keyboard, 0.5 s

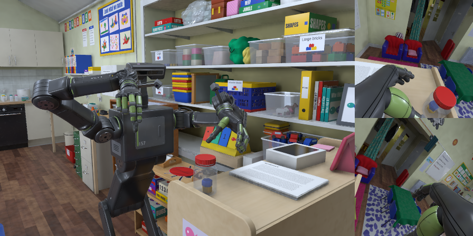R -125 155 815, 8 89 -46, 16 -46 -87, 84, tips 15 -3 124, 24 96 126, 6 97 126, -10 41 66, -22 39 60. L 149 231 878, -50 63 -60, -77 0 64, 94, tips 15 8 124, 21 -101 125, 4 -101 125, -13 -102 122, -27 -101 104. Camera 367, 0 17 99, 100 1 0

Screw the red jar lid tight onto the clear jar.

esc
